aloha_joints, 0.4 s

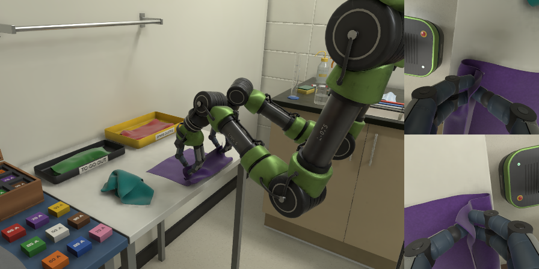R joints -20 11 108 -16 -84 -158, 546 -82 48, -3 0 -100, -99 9 3, 0, tips 0 -6 141, 12 4 143, -12 4 143. L joints -17 10 109 -13 -83 -162, 548 107 48, -3 0 -100, 100 8 -3, 0, tips 0 5 142, 12 -5 144, -12 -5 144. Torso joints 610. Base. Camera -14 890 549, 51 -77 -37, -83 -56 2
[-0.289, 0.174, 1.911, -0.229, -1.452, -2.820, 0.00, 0.000, 0.005, 0.142, 0.012, -0.005, 0.144, -0.012, -0.005, 0.144, -0.348, 0.192, 1.887, -0.271, -1.465, -2.756, 0.00, 0.000, -0.006, 0.141, 0.012, 0.004, 0.143, -0.012, 0.004, 0.143, 0.610, 0.000, 0.000, 0.000]

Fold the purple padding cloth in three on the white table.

[-0.258, 0.279, 1.725, -0.183, -1.488, -2.841, 0.00, 0.000, -0.017, 0.128, 0.012, 0.014, 0.134, -0.012, 0.014, 0.135, -0.312, 0.294, 1.702, -0.217, -1.497, -2.780, 0.00, 0.000, 0.013, 0.129, 0.012, -0.010, 0.136, -0.012, -0.011, 0.135, 0.610, 0.000, 0.000, 0.000]
